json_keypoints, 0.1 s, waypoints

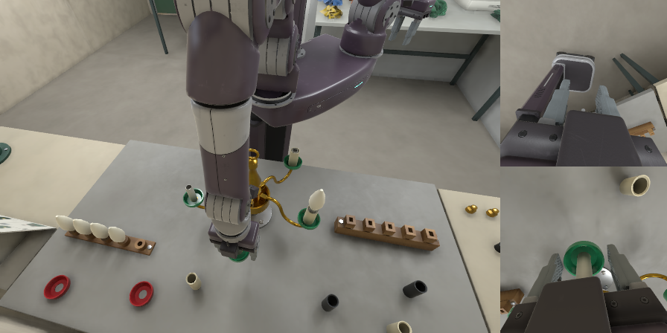R 255 -447 123, -2 2 -100, -79 -62 0, 70. L 72 411 330, 0 0 -100, 100 -5 0, 42. Base. Camera 445 -539 670, -52 38 -76, 61 79 -3
{"right": {"points": [257.3, -449.3, 243.2, 291.0, -419.6, 123.1, 219.9, -475.3, 123.3]}, "left": {"points": [72.7, 411.5, 449.9, 103.5, 409.5, 329.8, 41.3, 412.8, 329.9]}, "base": [0.0, 0.0, 0.000]}

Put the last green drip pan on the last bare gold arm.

{"right": {"points": [256.7, -448.4, 243.2, 290.9, -419.5, 123.0, 220.1, -475.6, 123.3]}, "left": {"points": [72.7, 411.9, 449.8, 103.5, 409.9, 329.7, 41.3, 413.3, 329.9]}, "base": [0.7, 0.7, 0.000]}
